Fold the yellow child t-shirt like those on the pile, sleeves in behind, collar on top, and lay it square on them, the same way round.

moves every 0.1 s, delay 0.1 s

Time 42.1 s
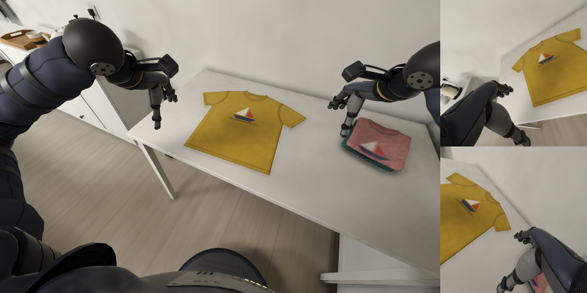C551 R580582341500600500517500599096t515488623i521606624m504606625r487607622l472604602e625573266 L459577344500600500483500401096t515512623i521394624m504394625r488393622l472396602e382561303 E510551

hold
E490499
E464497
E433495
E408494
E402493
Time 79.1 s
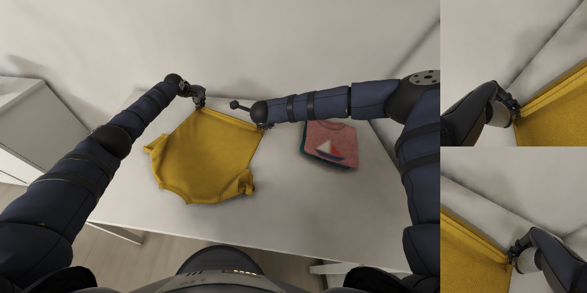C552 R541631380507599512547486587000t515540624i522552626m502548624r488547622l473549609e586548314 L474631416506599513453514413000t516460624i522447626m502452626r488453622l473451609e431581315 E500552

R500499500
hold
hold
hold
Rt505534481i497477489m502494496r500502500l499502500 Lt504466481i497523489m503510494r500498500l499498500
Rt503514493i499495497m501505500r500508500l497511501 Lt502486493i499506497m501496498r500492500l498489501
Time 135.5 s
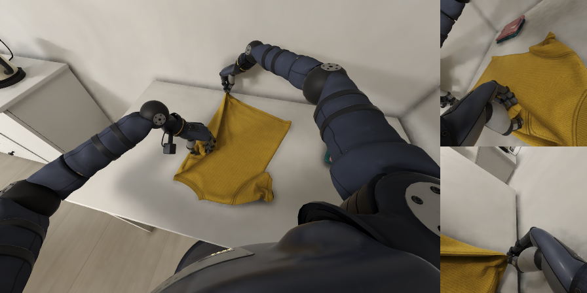C555 R505625422500600500417500556000t515540625i521550626m504547625r487547622l472549610e560564340 L480628335500600500405500470032t515477625i521430626m504430625r487429622l472428610e399590277 E478554

L500500500
hold
Lt500495500i500505500m500505500r500505500l500504500
Lt500494500i500506500r500506500l500505500
Lt500494500i500506500m500505500r500506500l500505500
Lt500495500i500506500m500506500r500506500l501506500
Lt500495500i500506500r500506500l501506500
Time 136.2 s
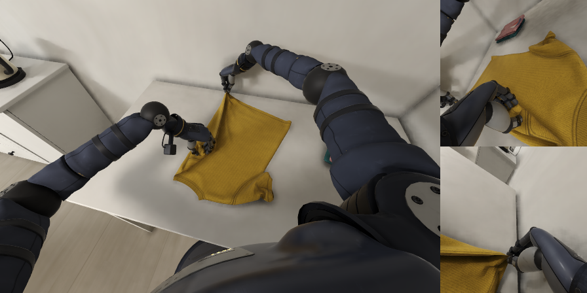C555 R505625422500600500417500556000t515540625i521550626m504547625r487547622l472549610e560564340 L480629335500600500405500470021t515471625i521435626m504434625r487435622l472432610e399590277 E478554

Lt500495500i500507500m500506500r500506500l500506500
Lt500495500i500507500m500506500r500506500l500506500
Lt500495500i500507500m500506500r500506500l500506500
Lt500494499i500507499m500506499r500506500l500506500
Lt500494499i500508498m500506499r500506499l500506499
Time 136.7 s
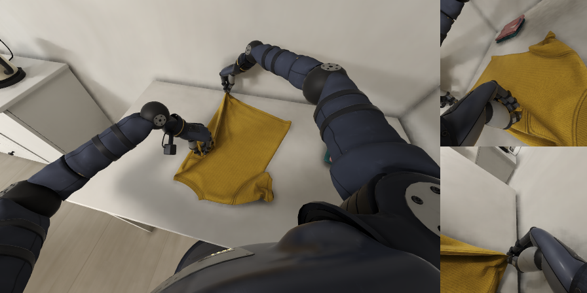C555 R505625422500600500417500556000t515540625i521550626m504547625r487547622l472549610e560564340 L480629335500600500405500470005t515464625i521445626m504444626r487445622l472442610e399590277 E478554

Lt500494500m500506500r500506499l500506499
Lt500498500m500505500r500505500l500505500
Lt500495499i500503499m501502499
Lt502479493i499511496m501506497
Lt504464483i498519491m501509494
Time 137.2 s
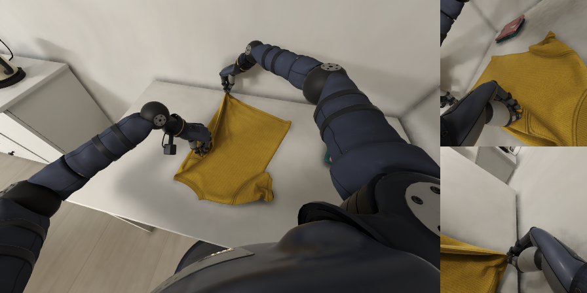C555 R505625422500600500417500556000t515540625i521550626m504547625r487547622l472549610e560564340 L480629335500600500405500470000t515464626i521449626m504449626r487453622l472450609e399590277 E478554

Lt506455474i496525487m501513492
Lm501512493
Li497526487
Lt506458475
hold
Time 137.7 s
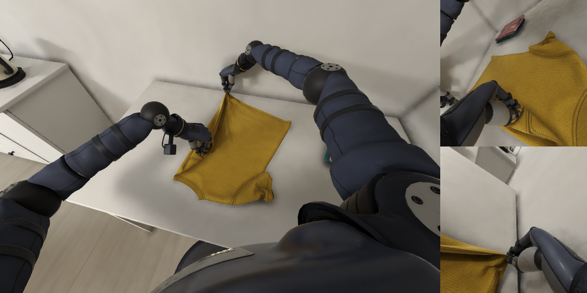C555 R505625422500600500417500556000t515540625i521550626m504547625r487547622l472549610e560564340 L480629335500600500405500470000t515460625i522448626m507449625r487453622l472451609e399590277 E478554

hold
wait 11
L499494500
L499487500
L498484500
L496483500
